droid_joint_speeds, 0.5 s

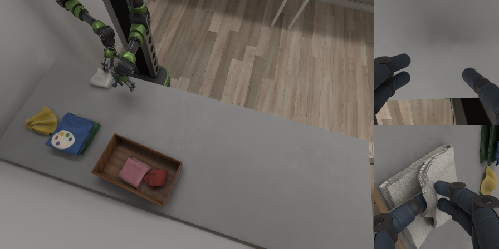R joints -67 -18 100 -14 -79 75, 322 1 834, 81 -9 -58, 57 -6 82, 2, tips 0 -13 146, 12 5 147, -12 7 148. L joints 8 -4 102 40 -106 82, 420 201 876, 0 0 -100, -14 -99 0, 60, tips 0 39 146, 12 -38 147, -12 -38 147. Torso joints 727. Base. Camera 894 734 1835, -33 -9 -94, -28 96 1

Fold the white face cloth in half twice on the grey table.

[-0.02, 0.00, -0.01, -0.02, -0.02, 0.01, 1.00, 0.000, 0.000, 0.000, 0.000, 0.000, 0.000, 0.000, 0.000, 0.000, 0.00, 0.00, 0.00, 0.00, 0.00, 0.00, 0.52, 0.000, 0.000, 0.000, 0.000, 0.000, 0.000, 0.000, 0.000, 0.000, 0.000, 0.000, 0.000, 0.000]
